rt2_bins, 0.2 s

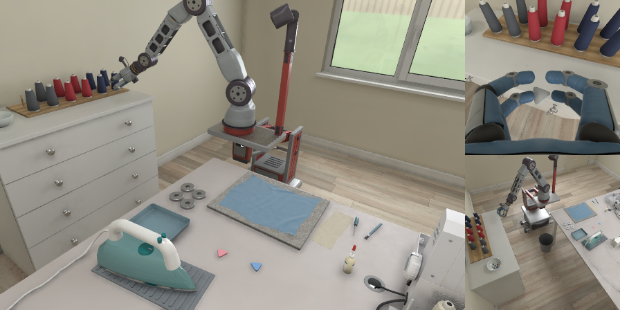R 524 -648 980, 26 -77 -58, -95 -33 1, 14, tips 18 -18 129, 18 12 127, -18 22 131, -18 -21 131. Base. Camera 1523 731 1437, -75 -47 -47, -55 83 5

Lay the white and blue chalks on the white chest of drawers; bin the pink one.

0 128 128 128 128 128 128 227 128 128 128 128 128 128 128 128 128 128 128 128 128 114 128
